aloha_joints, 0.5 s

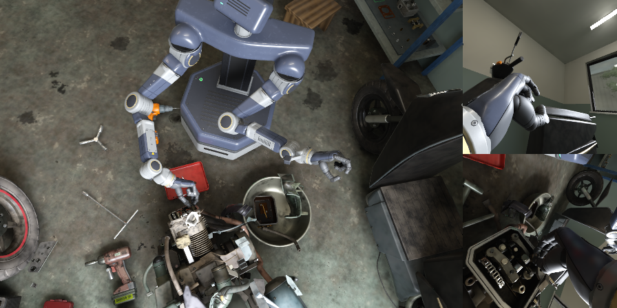R joints 30 60 -71 61 -74 62 19, 618 -30 357, 70 58 -43, -71 61 -35, 3, tips 17 38 124, 23 57 125, 6 55 124, -10 43 56, -22 41 51. L joints -40 52 83 113 -35 15 14, 453 484 677, 66 75 4, 41 -31 -86, 12, tips 18 -28 106, 17 -66 108, 6 -43 74, -10 -40 66, -22 -39 60. Torso joints 22. Base. Camera 881 62 1641, -38 1 -92, -24 97 11
[-0.706, 0.904, 1.446, 1.975, -0.611, 0.257, 0.249, 0.13, 0.018, -0.028, 0.106, 0.017, -0.066, 0.108, 0.006, -0.043, 0.074, -0.010, -0.040, 0.066, -0.022, -0.039, 0.060, 0.530, 1.045, -1.244, 1.071, -1.285, 1.077, 0.338, 0.03, 0.017, 0.038, 0.124, 0.023, 0.057, 0.125, 0.006, 0.055, 0.124, -0.010, 0.043, 0.056, -0.022, 0.041, 0.051, 0.022, 0.000, 0.000, 0.000]

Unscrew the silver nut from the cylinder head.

[-0.706, 0.905, 1.445, 1.975, -0.612, 0.256, 0.249, 0.13, 0.018, -0.027, 0.106, 0.017, -0.067, 0.108, 0.006, -0.044, 0.073, -0.010, -0.040, 0.066, -0.022, -0.039, 0.060, 0.468, 1.302, -1.559, 1.308, -1.801, 1.016, 0.258, 0.00, 0.014, 0.052, 0.119, 0.022, 0.049, 0.122, 0.006, 0.049, 0.121, -0.010, 0.044, 0.055, -0.021, 0.041, 0.051, 0.022, 0.000, 0.000, 0.000]
